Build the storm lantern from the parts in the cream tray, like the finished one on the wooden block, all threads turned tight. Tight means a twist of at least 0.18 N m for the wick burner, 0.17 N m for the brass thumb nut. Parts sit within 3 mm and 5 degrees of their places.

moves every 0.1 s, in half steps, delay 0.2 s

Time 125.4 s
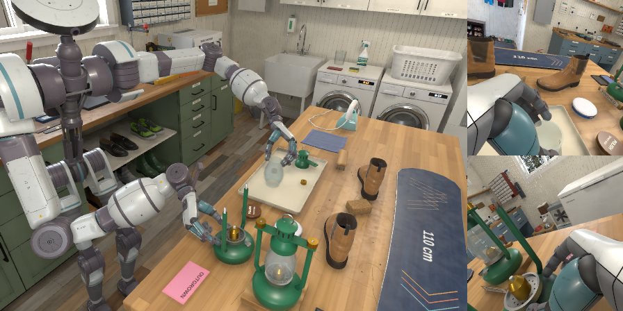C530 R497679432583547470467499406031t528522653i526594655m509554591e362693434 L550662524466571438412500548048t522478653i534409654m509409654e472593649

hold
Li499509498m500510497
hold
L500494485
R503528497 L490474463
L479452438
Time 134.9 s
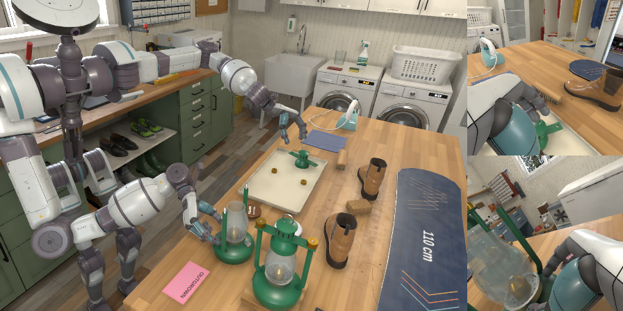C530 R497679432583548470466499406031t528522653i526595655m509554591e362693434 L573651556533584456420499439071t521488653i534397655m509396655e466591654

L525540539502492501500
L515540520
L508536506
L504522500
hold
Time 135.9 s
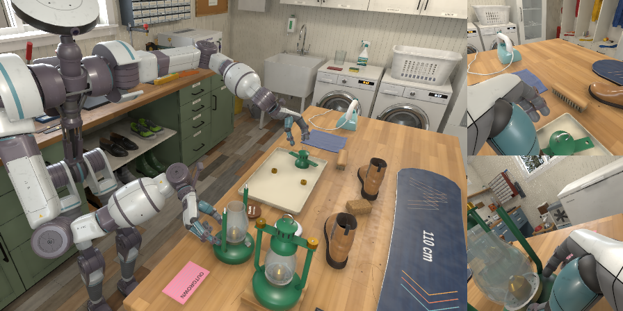C530 R497679432583548470467499406031t528522653i526595655m509554591e362693434 L581662570536584461427500432070t521488653i534397655m509397655e466591655

L521550481t500494500i500504500m500504499
L519546482t500502500i499500500m500500501
L515534485t500502500i500499500m500499500
L512526488i500499500
L508516492
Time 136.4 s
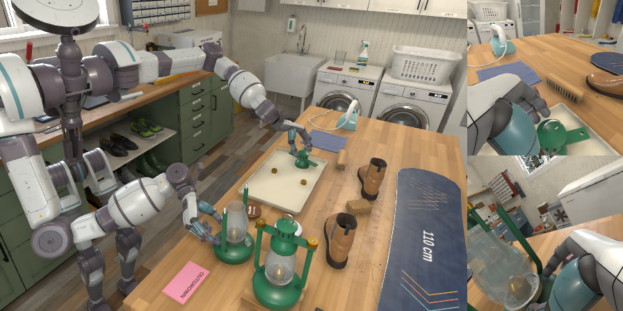C530 R497679432583548470466499406031t528522653i526595655m509554591e362693434 L586675565536585460426499432060t522481653i534401655m509401654e473592648

hold
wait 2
Lt500496500i500503500m500504500
Lt500495500i500505500m500505500
Lt500495500i500505500m500505500
Lt500496500i500505500m500505500
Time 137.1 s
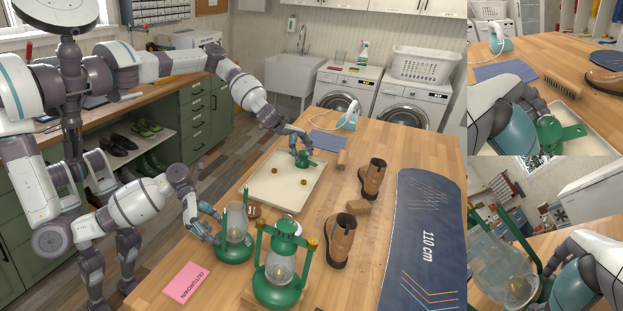C530 R497679432583548470467499406031t528522653i526595655m509554591e362693434 L587678564536585461427500432063t521484653i534400655m509400655e475593646

Lt500496500i500505500m500505500
Li500505500m500505500
Lt500496500i500505500m500505500
Lt500496500i500505500m500505500
Lt500496500i500505500m500505500
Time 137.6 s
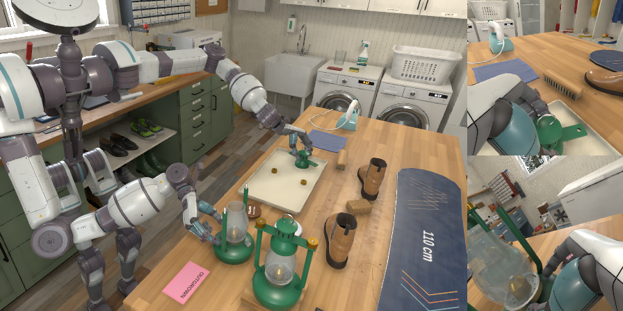C530 R497679432583548470467499406031t528522653i526595655m509554591e362693434 L587678564536585461427500432049t522477653i534408655m509408654e475593646

Lt500496500i500505500m500505500
Lt500496500i500505500m500505500
Lt499500500i500501500m500501500
Lt500493499i500503499m500503499
Lt501485497i499506498m500505498
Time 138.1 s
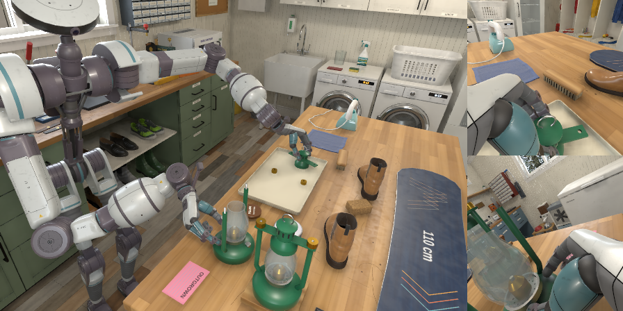C530 R497679432583548470467499406031t528522653i526595655m509554591e362693434 L587678564536585461427500432038t522473653i534414655m509415655e475593646

Lt501480496i499509498m500508497
Li499509498
Lt501481496i499510498m499510497
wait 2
L490490474502506501500
L474476445502510501500
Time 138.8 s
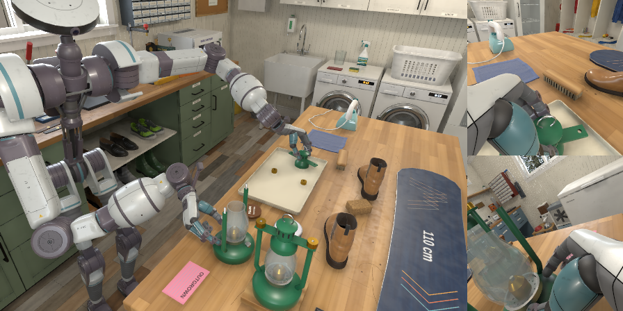C530 R497679432583548470467499406031t528522653i526595655m509554591e362693434 L587678564536585461427500432035t521471653i534416654m509416654e475593646

L462462422500514500500
L454458415500518500500
L453456412500520500500
L454458410499522502500
L455458408499524502500
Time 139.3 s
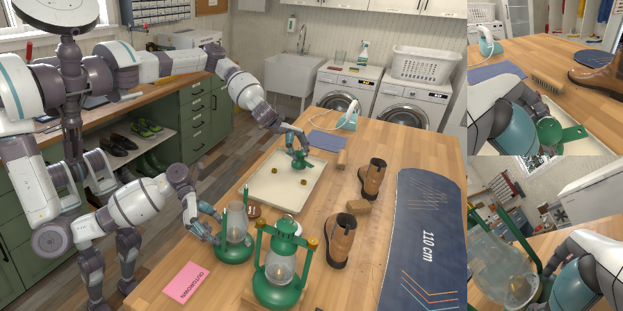C530 R497679432583548470467499406032t528522653i526594655m509554591e362693434 L579671550532585458420500440035t521471653i534416654m509416654e476592646

L454458410499524502500
L454456410500526500500
L454458410500526500500t503480495m500509497
L454458410499528502500
L454458410499528502500e523490477
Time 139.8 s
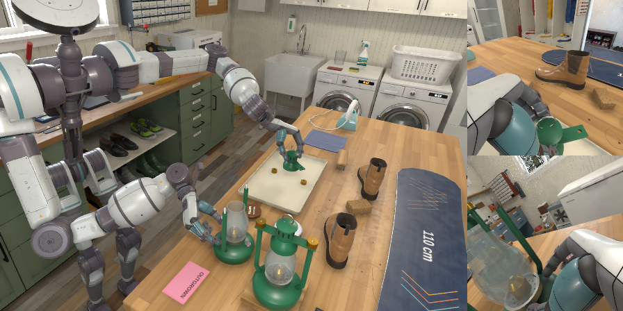C530 R497679432583548470466499406032t528522653i526595655m509554591e362693434 L565658527523585452410500457035t521471653i534416654m509416654e479592643

L456458411499528502500
L452452405500530500500
L452454405500530500500
L455458408499530502500
L456458409499530502500
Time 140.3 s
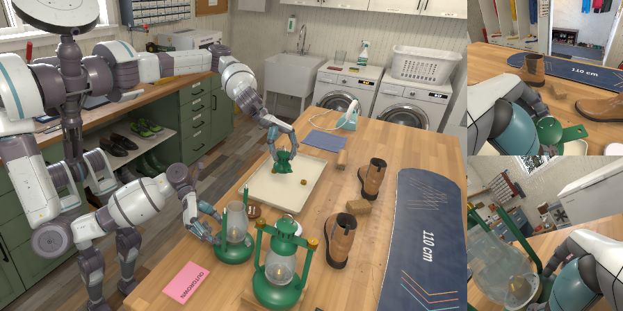C530 R497679432583548470466499406031t528522653i526595655m509554591e362693434 L553648506511585448402500479034t522471653i534416655m509416654e485590636

L456458411499528502500e531484453
L454458410500528500500e532480451
L455456408500528500500
L455458408499526502500
L457454407499526502500
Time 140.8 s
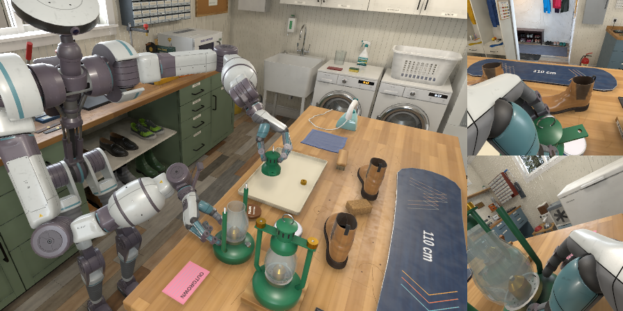C530 R497679432583548470466499406031t528522653i526595655m509554591e362693434 L538634480496585447400500507034t522471653i534416655m509416654e493587624

L456456409500526500500e531480437
L455458408500524500500e530472430
L455458408499522502500
L453460408499520502500
L454470406500520500500
